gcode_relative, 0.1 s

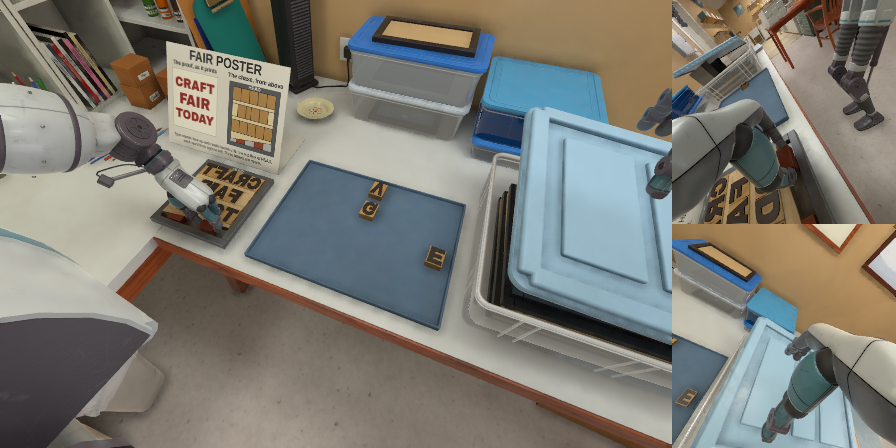R 651 -168 1199, 0 0 -100, 100 0 0, 119, tips 21 -14 152, 30 130 154, 6 130 155. L 417 561 830, 2 -4 -100, -14 99 -4, 23, tips 21 -27 153, 22 -87 155, 9 -55 79. Camera 166 37 1461, 52 30 -80, 50 -87 0

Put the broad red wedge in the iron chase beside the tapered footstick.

T2 G91 G1 X-0.2 Y0.1 Z-2.6 A0.0 B0.0 C0.0 S8.2
